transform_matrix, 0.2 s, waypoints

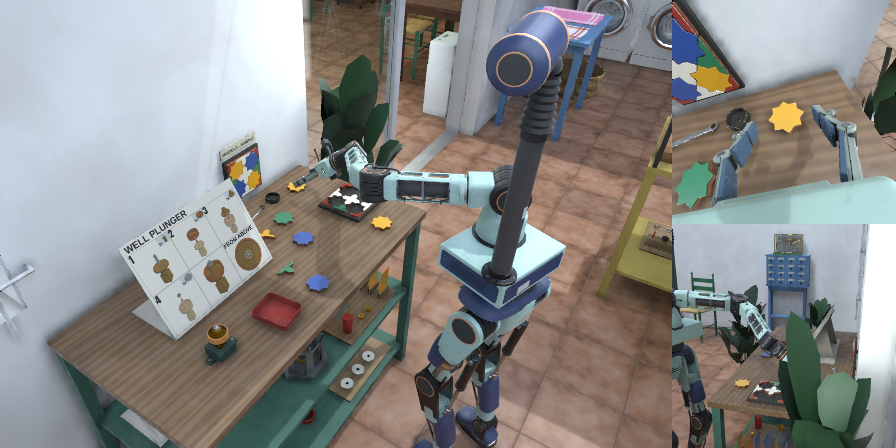R 815 131 68, 74 25 -63, 32 -95 -1, 94. Base. Camera -627 1073 1153, 64 -48 -61, -60 -80 0
matrix: 0.595 0.315 0.739 0.815 0.192 -0.949 0.250 0.131 0.780 -0.007 -0.625 0.068; gripper: 0.094
base: 0.000 0.000 0.000

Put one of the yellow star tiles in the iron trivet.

matrix: 0.596 0.311 0.740 0.827 0.189 -0.950 0.248 0.134 0.780 -0.008 -0.625 0.055; gripper: 0.068
